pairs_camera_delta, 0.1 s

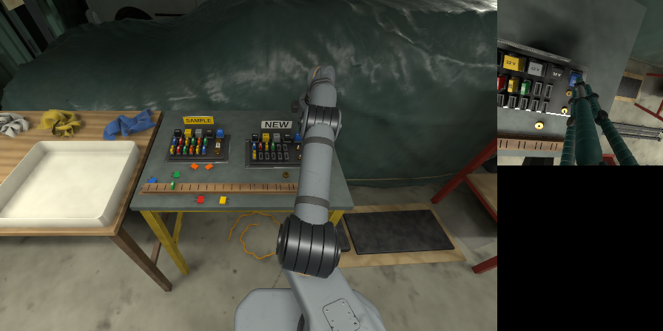R 229 -151 1009, 1 40 92, 49 -80 35, 15. Base. Head 0 49. Camera 758, 0 -66 -75

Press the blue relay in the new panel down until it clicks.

position x=-3 y=-5 z=+9 rotation rx=+1.5 ry=-0.1 rz=+0.8 grip=-14 | base forward=+0 left=+0 turn_left=+0.0
